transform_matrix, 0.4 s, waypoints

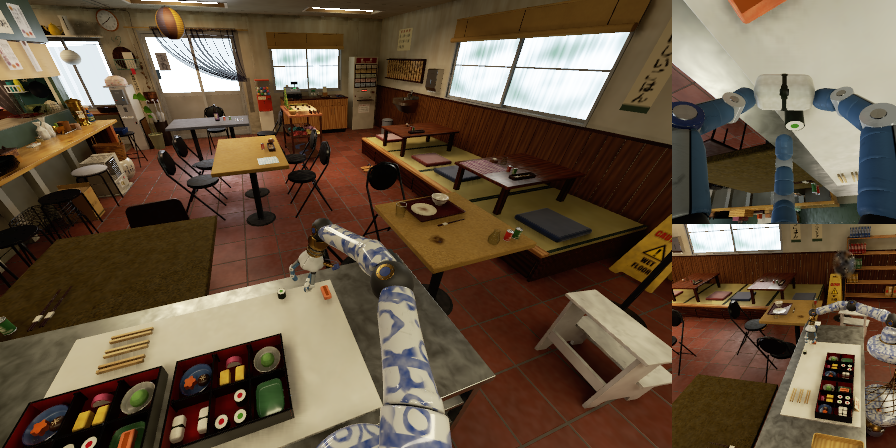R 713 13 890, 12 29 -95, -57 80 17, 53, tips 0 -36 147, 31 19 147, -28 16 145. Base. Camera 25 122 1597, 79 -27 -55, -32 -95 0
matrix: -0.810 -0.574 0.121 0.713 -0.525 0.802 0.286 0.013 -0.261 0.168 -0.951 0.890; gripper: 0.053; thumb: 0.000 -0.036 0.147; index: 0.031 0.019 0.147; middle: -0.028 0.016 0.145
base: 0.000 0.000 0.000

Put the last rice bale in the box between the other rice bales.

matrix: -0.995 -0.023 0.100 0.643 -0.007 0.988 0.157 0.089 -0.103 0.155 -0.982 0.905; gripper: 0.038; thumb: 0.000 -0.032 0.146; index: 0.027 0.014 0.146; middle: -0.027 0.016 0.145
